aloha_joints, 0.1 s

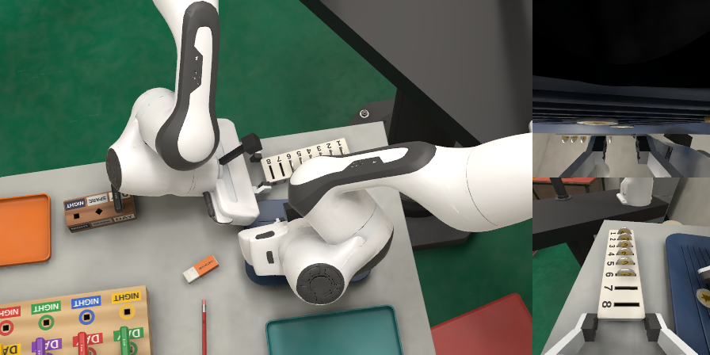R joints 17 55 11 79 34 88 39, 539 24 22, -76 38 -53, 44 90 0, 49. L joints -33 42 48 120 14 45 60, 559 140 29, -33 -58 -74, 87 -49 0, 31. Camera 938 588 1465, -25 -34 -90, -75 66 -4
[-0.569, 0.733, 0.831, 2.094, 0.244, 0.785, 1.053, 0.39, 0.303, 0.951, 0.198, 1.385, 0.595, 1.535, 0.677, 0.62]

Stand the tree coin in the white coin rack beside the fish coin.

[-0.558, 0.749, 0.819, 2.089, 0.238, 0.774, 1.048, 0.39, 0.303, 0.952, 0.198, 1.387, 0.594, 1.532, 0.676, 0.52]
